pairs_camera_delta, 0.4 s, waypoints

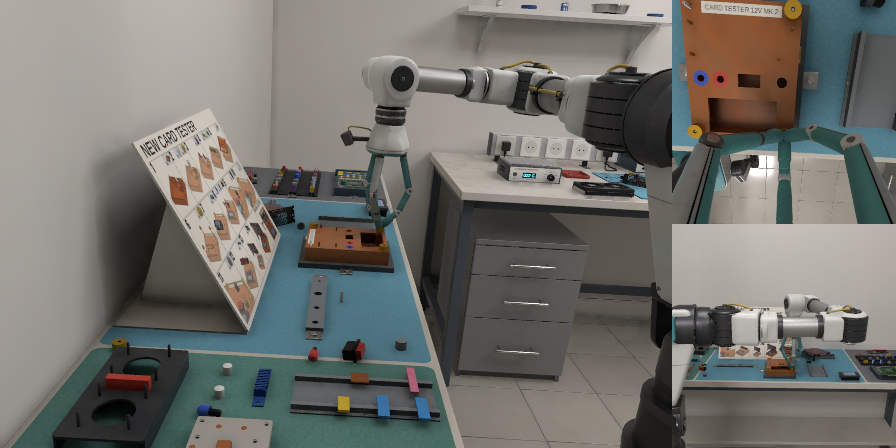R 92 -3 1138, -7 95 31, 46 -24 86, 0, tips 0 -6 198, 5 2 197, -4 3 197. Base. Camera 398, 6 -95 -31

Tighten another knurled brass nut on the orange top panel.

position x=+1 y=+4 z=+2 rotation rx=-3.4 ry=+56.2 rz=+17.8 thumb thumb_x=+0 thumb_y=+5 thumb_z=-2 index index_x=-6 index_y=-3 index_z=-2 middle middle_x=+4 middle_y=-3 middle_z=-2 | base forward=+0 left=+0 turn_left=+0.0
